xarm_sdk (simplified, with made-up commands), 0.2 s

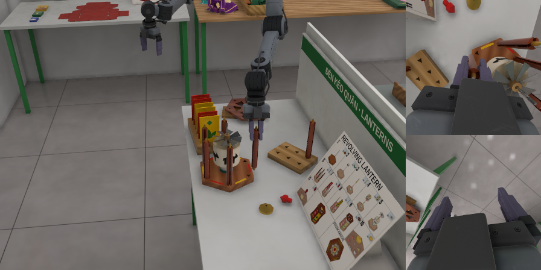R 260 -293 268, 0 0 -100, 0 -100 0, 94. L 528 510 198, 26 22 -94, 65 -76 0, 22. Base. Camera 1708 1228 1080, -65 -54 -54, -63 78 -2
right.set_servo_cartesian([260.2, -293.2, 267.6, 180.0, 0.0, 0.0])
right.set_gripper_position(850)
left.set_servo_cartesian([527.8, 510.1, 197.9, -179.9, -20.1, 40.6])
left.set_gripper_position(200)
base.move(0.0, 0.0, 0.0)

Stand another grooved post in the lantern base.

right.set_servo_cartesian([260.1, -293.1, 267.6, 180.0, 0.0, 0.0])
left.set_servo_cartesian([552.6, 503.6, 194.9, -179.9, -20.1, 42.6])
left.set_gripper_position(149)
